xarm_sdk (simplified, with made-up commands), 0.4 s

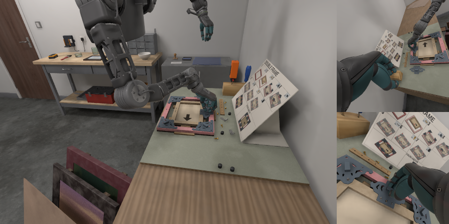R 424 -1 893, 2 2 -100, 100 -1 2, 7, tips 14 34 124, 24 56 125, 7 57 125, -10 43 56. L 379 400 1196, 1 0 -100, -58 82 0, 25, tips 15 -27 124, 23 -66 126, 6 -67 126, -10 -40 66. Base. Camera 399 -859 1392, -19 83 -52, 98 20 -5
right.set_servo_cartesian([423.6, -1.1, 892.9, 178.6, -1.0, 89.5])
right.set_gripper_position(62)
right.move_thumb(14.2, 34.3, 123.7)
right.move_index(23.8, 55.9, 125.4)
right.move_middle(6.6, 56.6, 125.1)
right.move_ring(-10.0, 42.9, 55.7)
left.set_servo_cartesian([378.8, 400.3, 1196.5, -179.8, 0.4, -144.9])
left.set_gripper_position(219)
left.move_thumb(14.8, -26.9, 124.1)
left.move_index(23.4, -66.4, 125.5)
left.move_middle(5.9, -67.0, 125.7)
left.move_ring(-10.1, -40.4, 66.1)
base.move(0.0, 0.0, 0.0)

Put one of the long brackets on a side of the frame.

right.set_servo_cartesian([423.3, -1.1, 892.5, 178.7, -1.0, 89.5])
right.set_gripper_position(128)
right.move_thumb(14.3, 29.4, 124.0)
right.move_index(24.1, 60.5, 125.4)
right.move_middle(6.5, 61.1, 125.3)
right.move_ring(-10.0, 43.0, 55.6)
left.set_servo_cartesian([378.9, 400.5, 1196.5, -179.8, 0.4, -144.9])
left.set_gripper_position(223)
left.move_thumb(15.2, -26.8, 124.8)
left.move_index(23.4, -67.0, 125.9)
left.move_middle(6.0, -67.1, 125.7)
left.move_ring(-10.1, -40.3, 66.3)
base.move(0.0, -0.2, 0.0)
